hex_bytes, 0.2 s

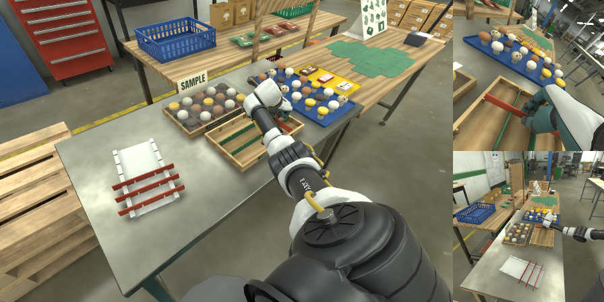R 207 582 739, -5 99 15, 79 -5 61, 0, tips 15 38 125, 24 53 126, 6 54 126, -10 41 63, -21 39 57. Base. Head -43 46. Camera 1471, 1 73 68, 100 -1 0

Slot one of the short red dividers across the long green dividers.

7F97F486E800800800FFF800800800800800800800800800800800800800800800800800800800800
